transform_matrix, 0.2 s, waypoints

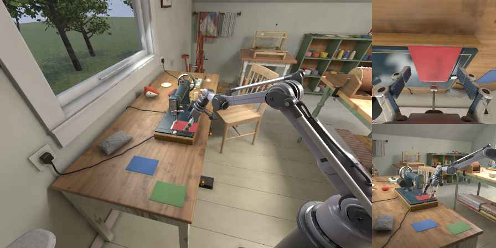R 691 41 69, 31 30 -90, -71 71 0, 102. Camera 74 434 640, 67 -42 -61, -53 -85 0
matrix: -0.636 -0.707 0.309 0.691 -0.639 0.707 0.303 0.041 -0.433 -0.005 -0.901 0.069; gripper: 0.102

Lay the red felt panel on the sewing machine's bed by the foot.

matrix: -0.636 -0.707 0.310 0.687 -0.638 0.708 0.303 0.037 -0.433 -0.005 -0.901 0.078
